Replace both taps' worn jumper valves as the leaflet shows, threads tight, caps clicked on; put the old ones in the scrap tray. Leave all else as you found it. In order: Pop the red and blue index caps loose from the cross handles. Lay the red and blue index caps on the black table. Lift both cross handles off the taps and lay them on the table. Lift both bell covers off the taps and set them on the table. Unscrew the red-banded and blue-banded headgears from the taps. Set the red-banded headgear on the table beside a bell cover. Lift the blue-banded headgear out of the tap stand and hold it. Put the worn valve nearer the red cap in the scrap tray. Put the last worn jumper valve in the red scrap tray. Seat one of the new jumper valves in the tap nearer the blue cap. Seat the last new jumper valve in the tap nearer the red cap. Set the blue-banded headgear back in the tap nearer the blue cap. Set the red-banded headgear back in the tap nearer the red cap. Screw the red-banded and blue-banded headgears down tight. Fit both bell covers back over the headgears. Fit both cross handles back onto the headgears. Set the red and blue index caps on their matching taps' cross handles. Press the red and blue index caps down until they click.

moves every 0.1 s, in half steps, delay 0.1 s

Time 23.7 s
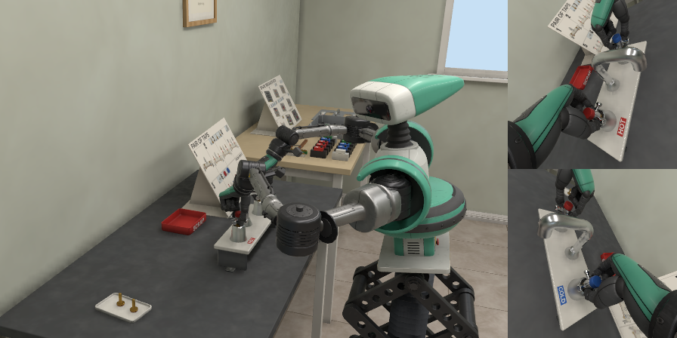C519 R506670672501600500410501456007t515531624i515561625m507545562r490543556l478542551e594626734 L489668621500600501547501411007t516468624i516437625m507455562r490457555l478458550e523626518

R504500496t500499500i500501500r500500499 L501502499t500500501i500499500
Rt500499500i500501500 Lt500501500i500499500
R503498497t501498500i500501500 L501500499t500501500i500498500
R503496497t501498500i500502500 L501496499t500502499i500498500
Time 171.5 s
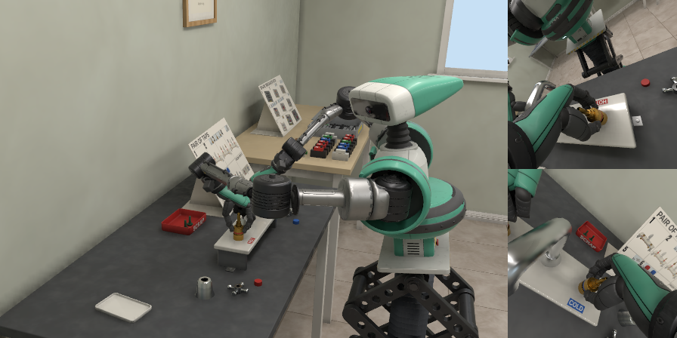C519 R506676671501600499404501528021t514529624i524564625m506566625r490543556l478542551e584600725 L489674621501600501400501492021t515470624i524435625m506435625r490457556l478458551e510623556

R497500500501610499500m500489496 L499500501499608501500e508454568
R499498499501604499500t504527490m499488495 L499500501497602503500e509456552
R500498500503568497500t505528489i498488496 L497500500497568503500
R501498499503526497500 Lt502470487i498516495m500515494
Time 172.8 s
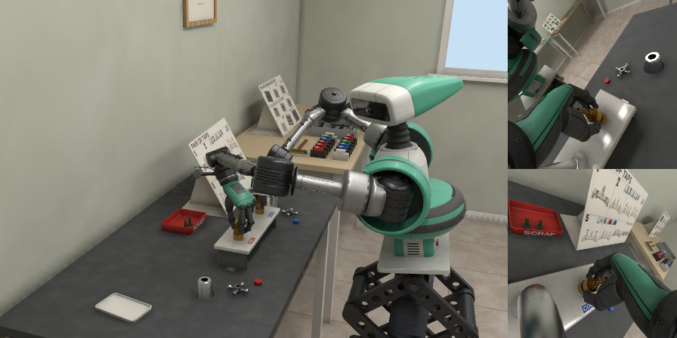C519 R506676671500600501459499591025t515527624i524566625m506567625r490543556l478542551e566599710 L488675621501600500429500571024t514472624i525433625m506432626r490457556l478458551e511615571

R501500501499414499500t500496500i500504500m500505500r500499501l500500501 L499500499500412500500t501505500i500496500m500497499r500501501l500500501e495508468
R503500500499398499500t500495500r500498504l500499504 L501500499500396500500t501505500i500495500m500497499r500503503
R503500500500392500500t500497500i499503500m501501500l500499503e580516563 L503498500500392500500i499498500m500497499r500503504l501502505e498502422
R503500500500394500500r500499506l501498505 L504498498501394499500m500499500r500501506l500501503
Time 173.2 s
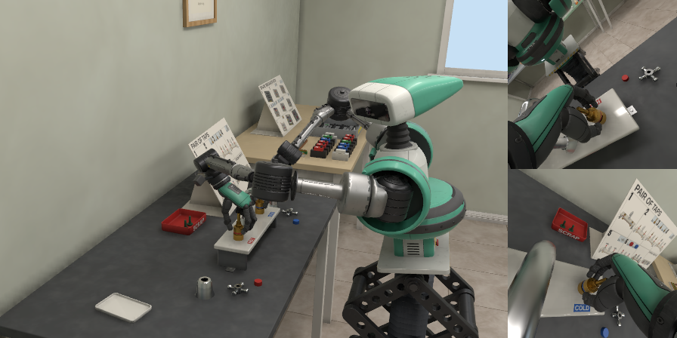C519 R506676671501600500417501556033t515523624i524570625m506572625r490542557l478541552e577600721 L488675621500600499402500522032t514476624i525429625m506428625r490458557l478458552e510617564

R503500500499396501500m500499500r500499505l500500503e568522544 L503498497501398499500m500501500r500500504l501502505e509496405
R501500501499406501500r500499504l500500503 L503498497503406500500t500501501l500501504
R500500503499416501500l500500502 L501498499501416501500r500500502e519490417
R499500501497422500500r500500502 L501500499500422500500r500500502l500500502
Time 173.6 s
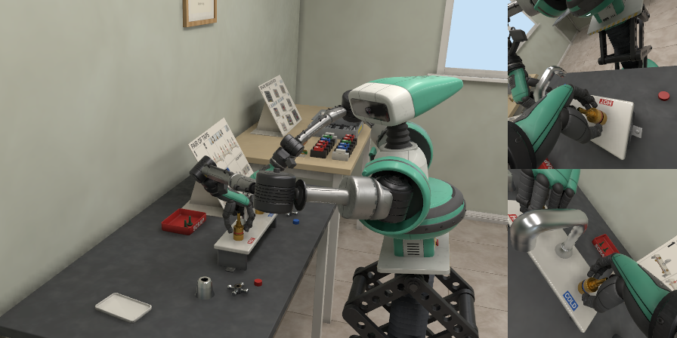C519 R506676671502600501401502484034t515522624i523571625m506571625r490540564l478540557e591604730 L489674621500600499414500449034t515478624i524429625m506428625r490460563l479461557e512616545

R499498501497424500500l501499502e506542514 L501500499501424499500r500500502
R499498501499426501500e496568513 L501500499503424500500r500500502e527484435
R499500501497426500500e482572505 L503498500501424501500
R500500503499420499500e467568494 L503498500500420503500
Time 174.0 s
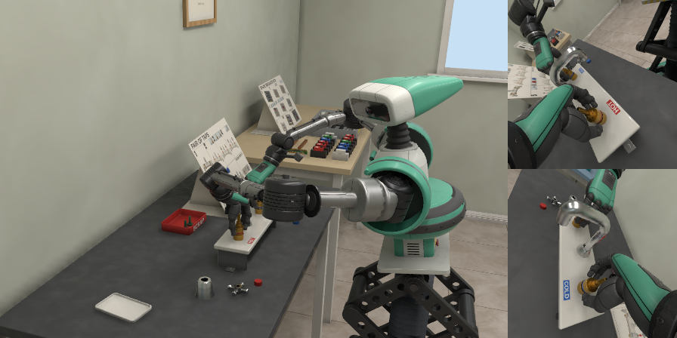C519 R506676671501600501426502432034t515522624i523571625m506571625r490540566l479539559e592613732 L489675621501600500456500410034t515478625i524429625m506429625r490460565l478461559e517614530

R501502501499412499500 L503500500500414500500
R500500500497416500500 L503498500501418501500
R499498499499426501500e448510471 L501498499501428501500e524446492
R500500497500432500500 L501498499500432500500e516454501
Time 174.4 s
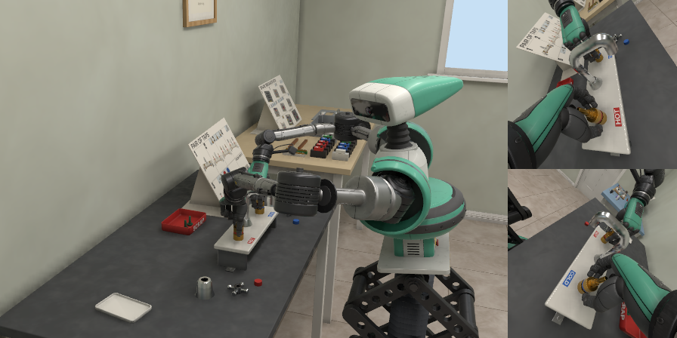C519 R506676671502600500479500402034t515522624i523571625m506571625r490540566l479539560e583623730 L489674621501600500516500401034t515478625i524429625m506429625r490460566l478461559e523606522

R500500500500432500500 L503500500499432499500e504482504
R500500500501428499500 L503502503499428499500e493510505
R499500499503426500500 L499498504500426500500e483530509
R499500499501418501500e441490446 L497498503500416503500
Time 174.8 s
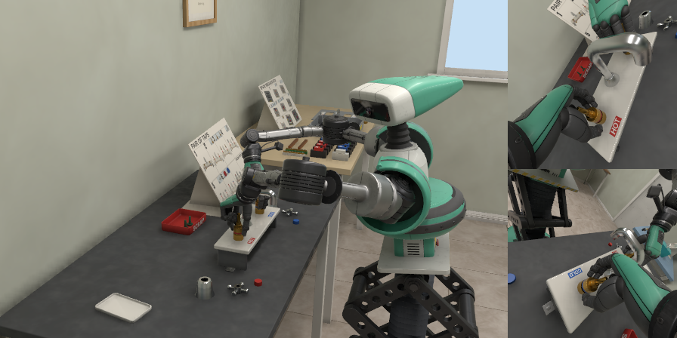C519 R506676671501600500531499405034t515522624i523571625m506571625r490540566l479539560e572625722 L490675621502600500562499422034t515478625i524429625m506428625r490460566l478461559e524601523

R500500500501406501500 L499498501499402501500
R500500500503396500500e444488431 L499498504499394501500
R500500500503392500500e448470430 L499500504499392501500
R497498500503392500500e461452436 L499498501499392501500
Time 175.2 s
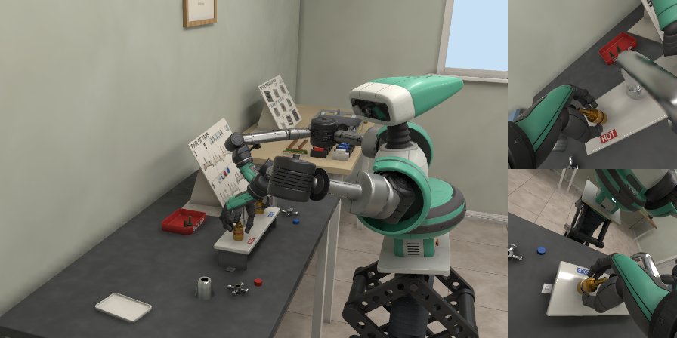C519 R506676671501600500584499446034t515522624i523571625m506571625r490540566l479539560e559623709 L490674622501600502598499480034t515478625i524429625m506429625r490460566l478461559e519601533

R499498501503394500500e474454449 L500498500499392499500
R500498500503420500500 L503500500499420499500
R499498501503464500500 L503498503497462500500e497494541
R501500501e498492496
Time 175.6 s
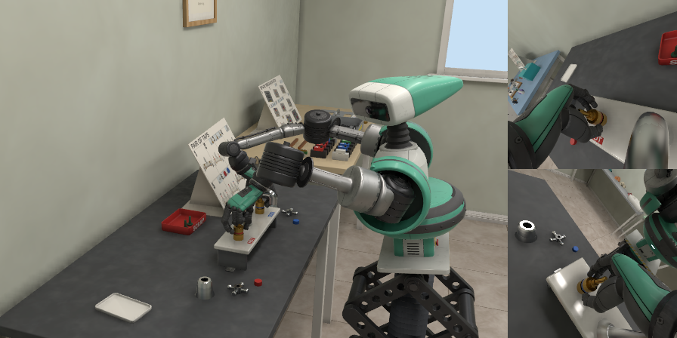C519 R506675671501600500599499516034t515522624i523571625m506571625r490540566l479539560e554615699 L489674622499600503587499550034t515478625i524429625m506429625r490460566l478461559e514600552

R501500501501500501500
L500496500
R500500500 Lt500498500
Rt500504500i500496500m500496500 L501500499500502500500t500494500i500504501m500504501
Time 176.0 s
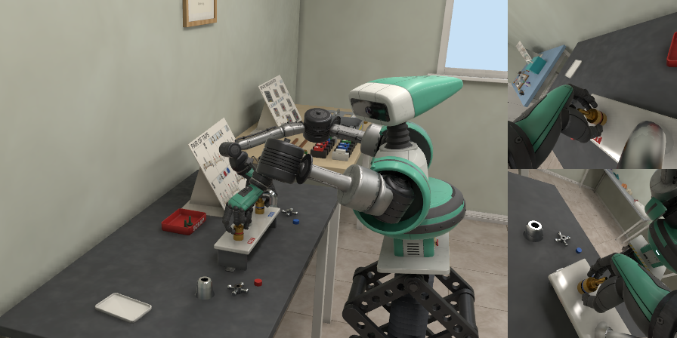C519 R506676671501600501598499519034t515522624i523571625m506571625r490540566l479539560e553614699 L489674622500600502584499554034t515478625i524429625m506429625r490460566l478461559e514599554

R500500503500504500500 L501500499500504500500
R500500503500506500500i500496500m500495500 L501500499500506500500t500494500i500505500m500505500
R500500500500506500500t500503500i500496500m500495500 L501500499500506500500t500499499i500502499m500501499
R500500500500508500500t500503500i500496500m501500500 L500500500500510500500t502480494i499511497m500510496r500500499l501500499
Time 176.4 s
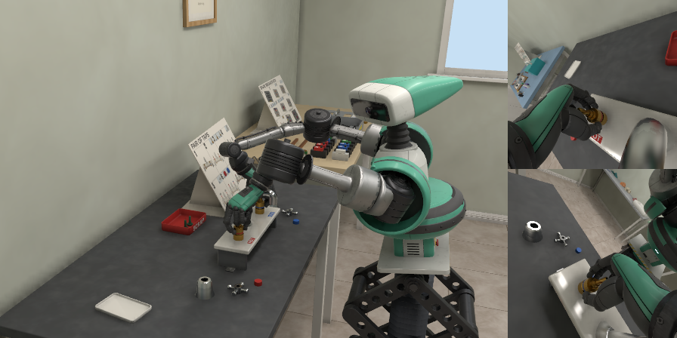C519 R506676671501600501599499517027t515525624i523567625m506568625r490540566l479539560e554614699 L489674622500600502586499551026t515473625i524433626m506432626r490460566l478461559e514599553

R500500500500514500500i501500500 L501500501500514500500t504464484i498519493m499518492r500500497l501500497
R500500500500540500500t501509498i499495499m500493498l500500499 L500498500501538499500t506455475i497524490m499523489
R500500500500576500500t503526491i498486495m499484494r500500497l500500498e514510526 L500498497501576499500r500500497l501500497
R501500499500600500500t504533486i497482493m499480491l501500497 L500500497500600500500t506457477i495523491r500500497l501500498
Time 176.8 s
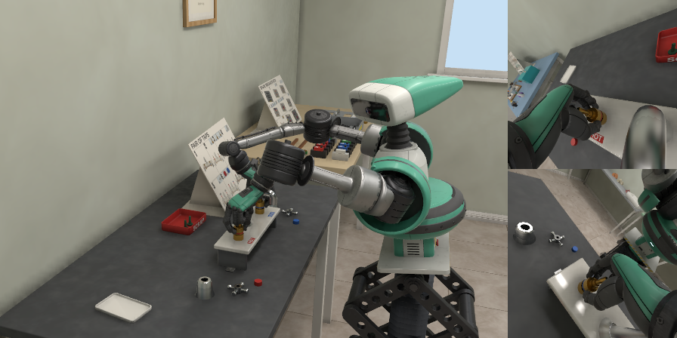C519 R506676671501600501600499501024t515527624i524566625m507568625r490540566l479539559e554616700 L490675622501600502593499537020t515470624i525435625m506434625r490460563l479461557e515600549

R501500499500606500500t505536484i497481493m499479491r500500497e540502559 L500500497500606500500t505460480i495520493m499521491l500500498e524512400
R501500499499606501500t505539481i497480493m498478490r500500497l501501497 L500500497500606500500t505465484i496518494m499517493r500500497l500500498
R501500499499604501500t505538482i497481493m498479490e561496570 L500500497501606501500t504471488i497515495m499514494l500500498e532522418
R500500500499596501500t504536483m499480491r500500497l500500498 L500502497503598500500t503479493i497511497m499511497r500499497l500499498
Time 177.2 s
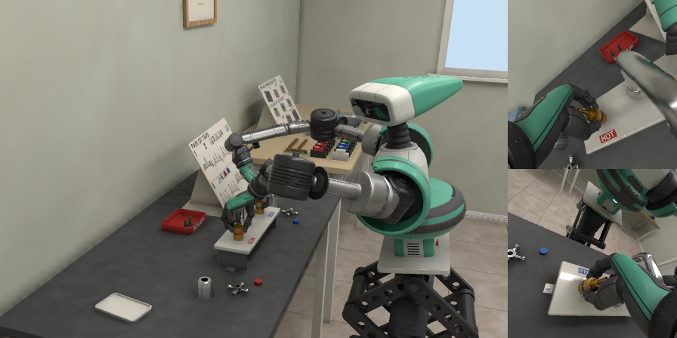C519 R506676671501600501579500439021t516529624i523564625m507566625r491540562l479539557e562617712 L490675621501600501596499472020t515470624i525435625m507434625r490460561l479461555e520602530

R500500500500586500500t503531487i498484494m501484493r499500497l500500498 L500502497501586499500t502484496i498508498m500508498l500499498
R500500500500580500500t502526490i499487496m501487495l500500498e558490546 L500502497501580499500t501487496i498508498m500507498
R500500500499576501500t501522492i499489496m501489495r500501498l500501498 L499502499501576499500r499499499l500499499e499534486
R500500500499576501500t501519494i498490497m500490496r500501498l500501498 L499502499501576499500m500508497e491556492
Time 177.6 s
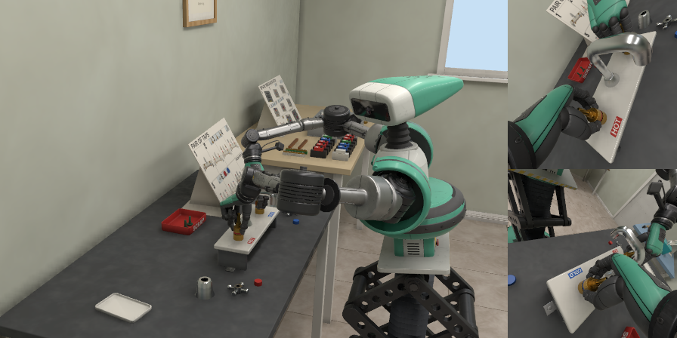C519 R506676671502600501522501402020t516529624i524564625m505565625r490540559l479540553e575615724 L490674621501600500556500417022t515470624i524434625m506433625r490459558l479460552e524606521

R500500500499578501500t501516495i498492498m500491497 L499502499501578499500t502480493i498511497m500511496r500499499l500499499e482572508
R499500499500582500500t501517494m500490496r500501499l500501499 L499502499501582499500t502472489i498515495m500514494r500498499e478570521
R499502499500586500500i498491497r500502499 L500500500501586499500t503469487i498517494m500516493
R499500499499582501500t502521493i498490496m499488495 L499500501500584497500
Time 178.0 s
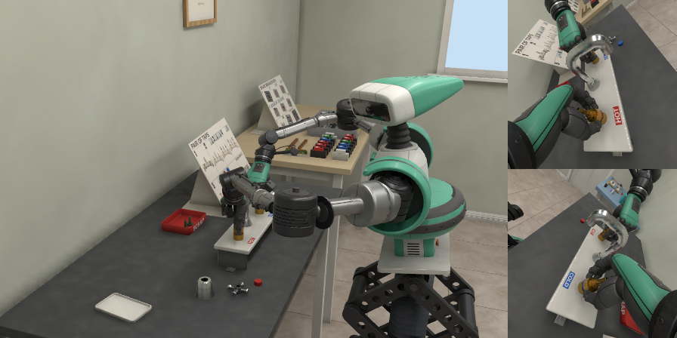C519 R506676671502600501457502410022t515528624i524564625m506566625r490541557l478541551e587610730 L489674621500600500493500400021t516470624i524434625m506433625r490458556l478459551e520619522

R499500499499574501500t503529489i498487495m499485494e521444492 L499500501500576497500t503469487
R499500499500568500500t505537484i497483494m499482492 L500500503501568499500t503470488m500515494
R501500499501566499500t505540481i497482493m500481491e498470487 L500500503500566500500t502471488i497515495m500514494
R501502499501568499500t505540481i497481493m500480491r499501500e496508502 L499500501500570500500t502473490i497514496m500513495
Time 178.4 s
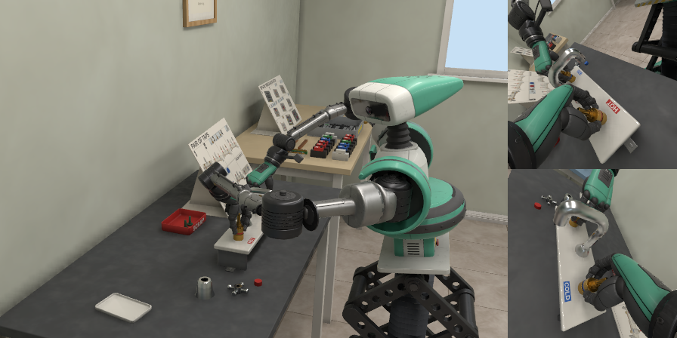C519 R506677671501600500415501447021t515528624i524563624m506564625r490542556l478542551e592599729 L489674621501600500440501420021t515470624i524435625m506434625r490457556l478459551e515624533

R499500499500572500500t506537483i497482493m499480491e486532506 L500500503500572500500t502475490i497513496m499512495
R499500499500580500500t506532487i497485495m498483493e470528497 L500500503500578500500t502476491i498513496e485490576
R499500499500594500500t507528490i497489496m499485494 L499500501499592501500t501477492i498512496m500511496
R499500499500604500500t506523492i497490497m501488495 L497500503499604501500t501476491e494488595
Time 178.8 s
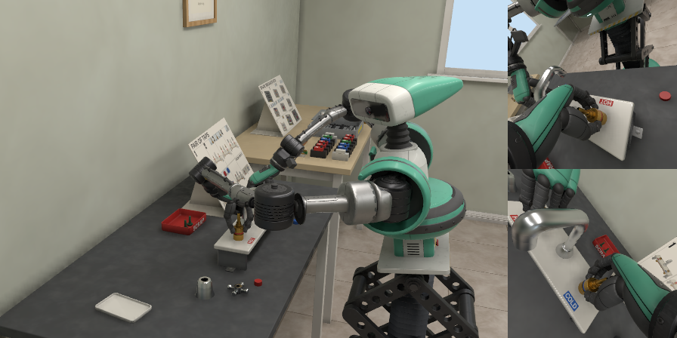C519 R506676671501600500400501498020t513529624i525562625m505565625r490543556l478542551e589603729 L489675621501600501407501463021t516471624i524435625m505434625r490457556l478459551e511624548

R499500499500608500500t505519494i497492497m500489496 L497500503499606501500i498513496e499478589
R499500499501610499500t505517495i498493498m500490497 L499500501499608501500e506458576
R499500499501610499500 L499500501499608501500t501475491i498514496m499513495e508456562
R500500497501592499500t504519495i498492498 L499500501499590501500e507466542
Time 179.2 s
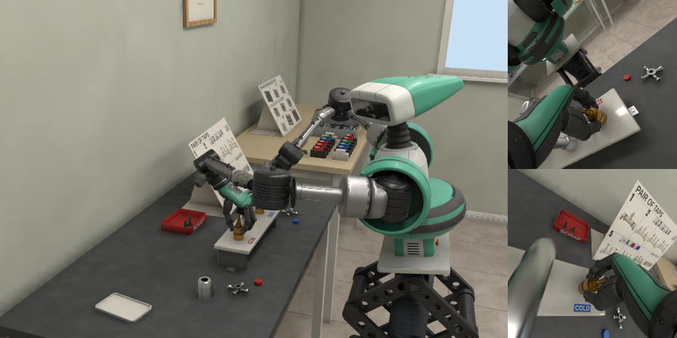C519 R506676671500600499428500570022t515528624i524563625m506565625r490543556l478542551e574600718 L489675621500600501408500540021t516470624i524434625m506433625r490457556l478459551e510619566

R500498497501550499500t504521494i498491498m500489496 L500500500499550501500
Rt504523493i498489497m499487495
Rt505522493i499490497m499488495 Lt501476491
R501500499500502497500t505520494i499491497
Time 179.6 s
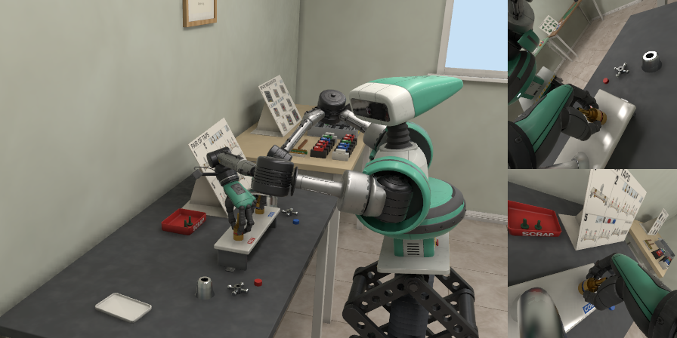C519 R506676671499600501463499593021t515528624i524563625m506565626r490543556l478542551e566601711 L489675621501600501433500574021t515470624i525435625m505434625r490457556l478459551e511615571

Rt504518494m500490496 L499500499t502477492i497512496m501511496
Rt504517495i498492497
R500500497500498500500t502510497i499495498m500494498 Lt501486496i498508498m500507498
R501498499500496500500t500502500i500499500m500499500 L499498499500496500500t500498500i500501500m499502500
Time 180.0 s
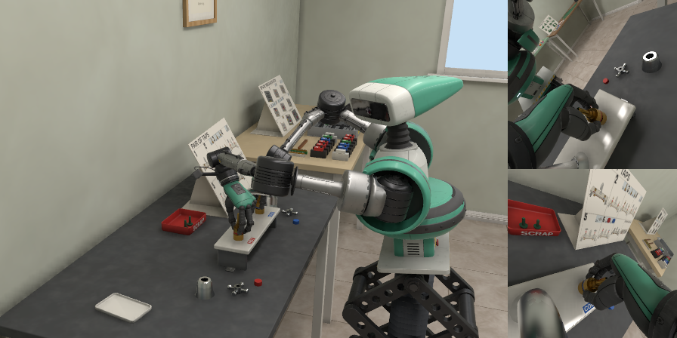C519 R506676671500600501464499593021t516528624i524564625m505565625r490543556l478542551e565601710 L488675621500600500432500574021t514470624i524435625m506433625r490457556l478459551e511615571

R501498499500492500500t500499500i500500501m500501500 L499498499500492500500t500501500i501499500m499500500
R501498499499486499500t500499500i500501500m500501500 L499498499500486500500t501501500i501499500m500499500
R501498499499468499500t500498500i500501500m500501500 L499500499500468500500t501501499i500498499m500498499
R500500500500432500500t500497500i500502499m500502499e544494541 L500500500500432500500t501502500i500497500e496506477
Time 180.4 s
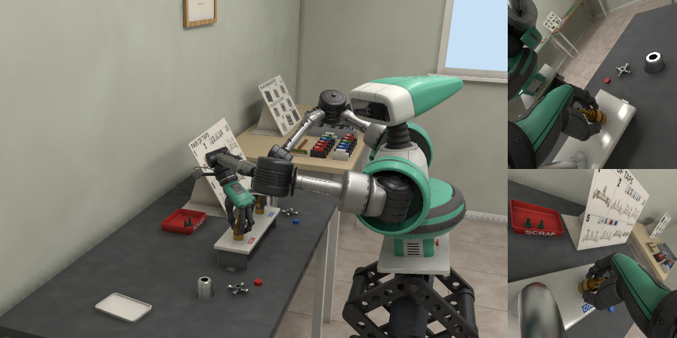C519 R506676671500600501459499591025t516527624i524566626m505567626r490543556l478542551e566601712 L488675621500600500429500571025t514472624i525433626m505432626r490457556l478459551e511615570

R501500501500404500500t499495500i500506499m500505499r500499502l500499502 L501500499500404500500t500505500i500495500m500496499r500502502l500501501
R503500500500394500500t499497500i499505500m501504500r500498504l500499503e579508565 L501498499499394501500i499497500r500503504l500501503e496504436
R503500500500394500500m501502500r500498506l501497504 L503498500500394500500t500503500m501498500r500503504l501503504
R501498501499396501500r500500504l501499505 L504498498501396501500m501501500r500501506l501501505e505498406
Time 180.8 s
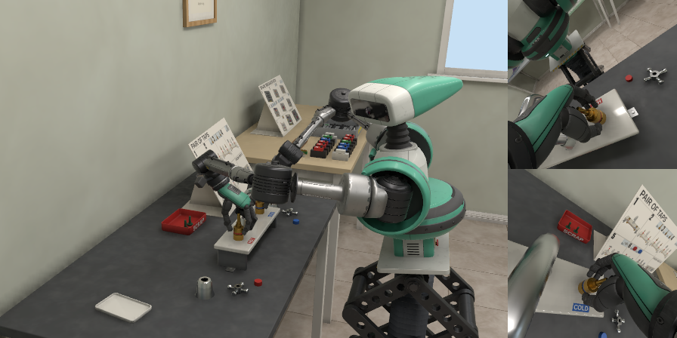C519 R506676671501600500418501557033t515523624i524570625m505571625r490542557l478541552e579601722 L488675621500600500403500524032t514476624i525429625m505428625r490458557l478459551e510617562

R503502503499400501500r500500504 L503500497501400501500
R500500503499410501500l500500503e543514524 L503498497501410499500r500499503l500500502e516492412
R500500503499420501500r500500502 L503498497501418499500r500500502l500500502
R499498501499424501500r500500502 L501500499503422500500r500500502
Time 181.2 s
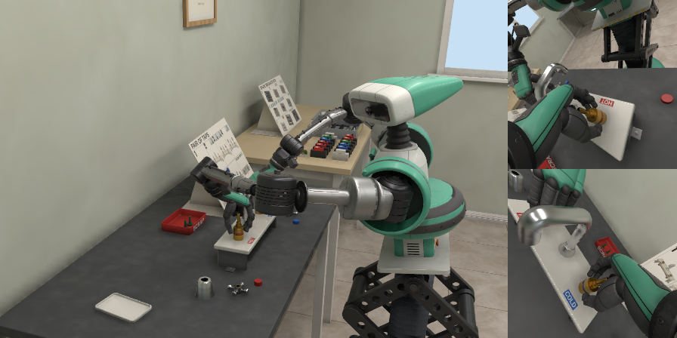C519 R506677671502600501401502485035t515522624i523572626m506572625r490541563l479540557e591605730 L489675621500600499413499450034t514477624i524429625m506428625r490460564l479461557e512616543

R497498503497426500500l501500501e499544510 L503500500501424501500l500500502e526484434
R497498503499426499500r500499501e489564509 L503498500501426501500
R500500503499422499500e479568502 L503498500501424501500
R501500501499416499500 L501500499500418500500
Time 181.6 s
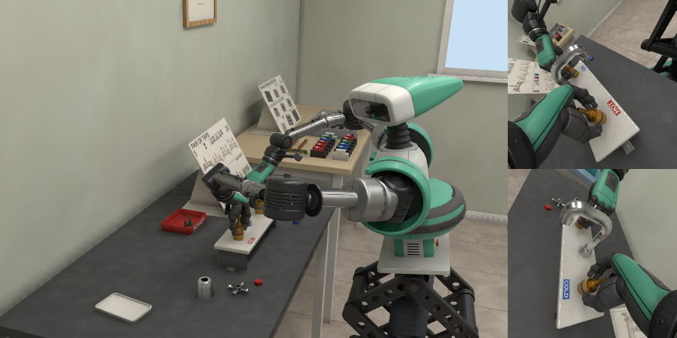C519 R506676671501600501425502434035t515522624i523572626m506571625r490541565l479539559e591614732 L489675621501600499455500411034t514477624i524429625m506428625r490460566l478461559e517613529

R500500500497414500500 L501498499500414500500
R500500500499420501500 L503498500501422501500
R500500500500428500500 L503498500501430501500e520448496
R500500500501432499500 L503500500500432500500e511464502
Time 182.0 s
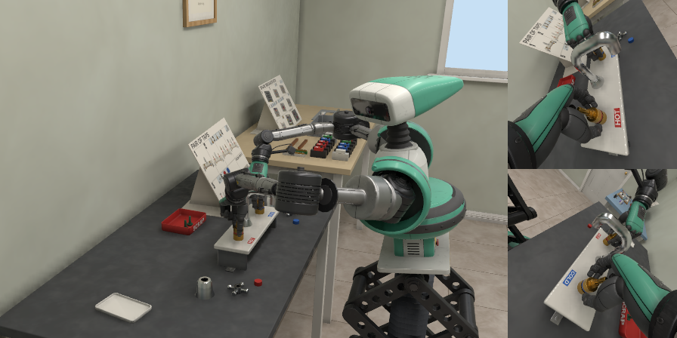C519 R506676671501600500478500403035t515522624i523572626m506572625r490540566l479539559e582622729 L489675621501600500514500401034t514477624i524429625m506428625r490460566l478461559e523605522

R500500500500432500500 L503500500499430499500e500496503
R499500499500428500500 L501500501500428500500e490520505
R499500499501424501500 L499498504500424503500e481528515
R499500499503412500500e437488439 L497500503499410501500
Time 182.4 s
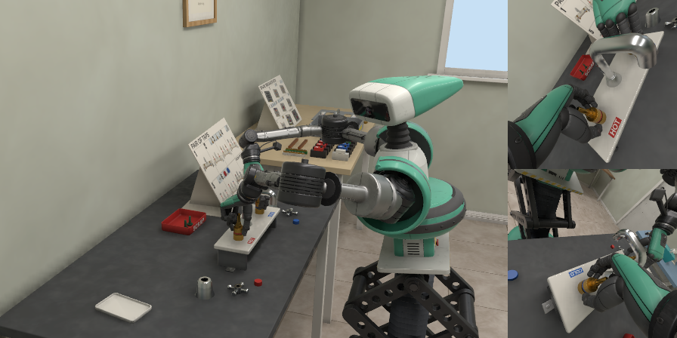C519 R506676671501600500536499407035t515522624i523572626m506572625r490540566l479539559e571624721 L490675621502600501566500425034t514477624i524429625m506428625r490460566l478461559e524603522

R500498500503400500500 L497498503500398500500
R499498501503394500500e445486430 L499498504500392500500
R500500500503394500500e455472434 L500498503497392500500
R500500500503394500500e465454440 L500498503497392500500
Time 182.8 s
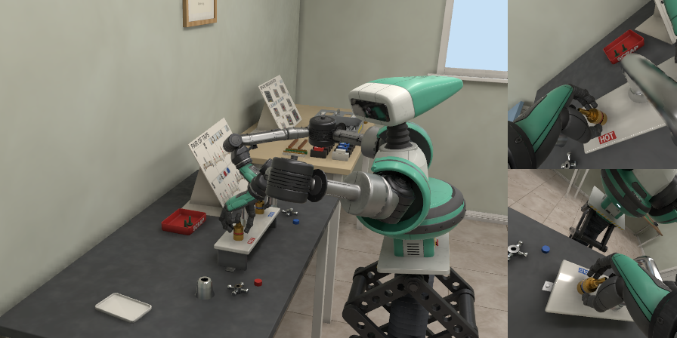C519 R506676671501600500589499454035t515522624i523572626m506572625r490540566l479539559e558622708 L489675622501600503599499488034t514477624i524429625m506428625r490460566l478461559e518603535

R499500501503400500500e478458456 L501498501497398500500e480494598
R499500501503436500500 L503500500497436500500
hold
R501500501501496501500 L503500500499496499500
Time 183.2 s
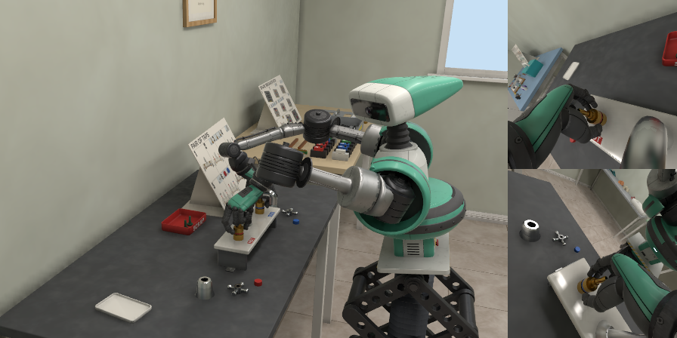C519 R506676671501600500598499518035t515522624i523572626m506572625r490540566l479539559e553615699 L489674622499600502585499552034t514477624i524429625m506428625r490460566l478461559e514601553

hold
R500498500
L500500500
hold
L500500500
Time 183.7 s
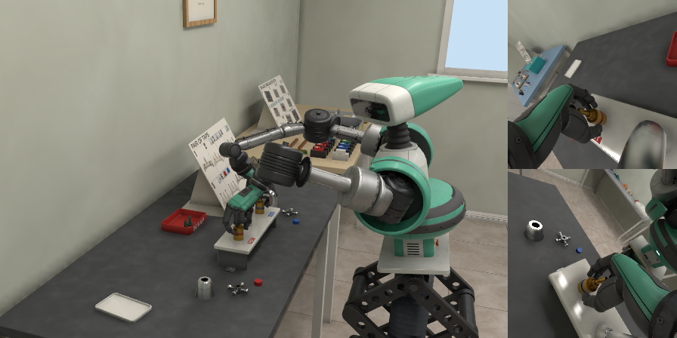C519 R506676671501600501598499520035t515522624i523572626m506572625r490540566l479539559e553615699 L489675622500600502585499553034t514477624i524429625m506428625r490460566l478461559e514601553

L500500500
hold
L500500500
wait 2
R501500501500504500500t500505500i500494500m500495500 L501500499500502500500t501496500i500504500m500504500e503492500
R500500503500506500500 L503500500500506500500
R500500503500506500500i500494500m500495500 L503498500500506500500i500504500m500504500
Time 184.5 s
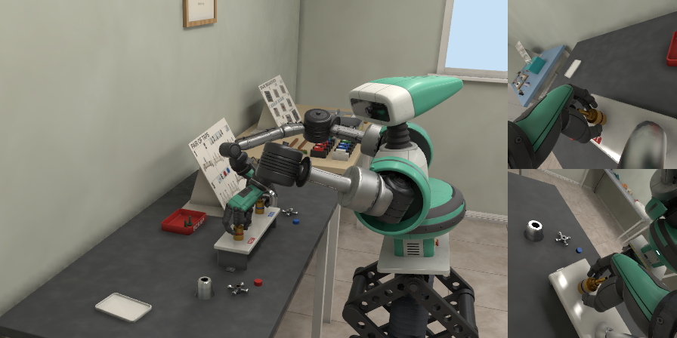C519 R506676671501600501598499519032t515523624i523570626m506570625r490540566l479539559e553615699 L489675622500600502585499553032t515477624i524430625m506429625r490460566l478461559e514601554

R500500500500506500500t500504500i500496500m500499500 L501500499499506499500t500497500i500504500m500504500
R500500500500510500500t501507499i500495499m500496499 L500500500500510500500i500499500m500499500
R500500500500520500500t503526491i498486495m500487495r500500498l500500498 L500500500500520500500t500501500i500501500m500501500
R501500499500554500500t505540480i497478491m499479490r500500497 L501500499500554500500t501483495i499509498m500509497r500500499l501500499
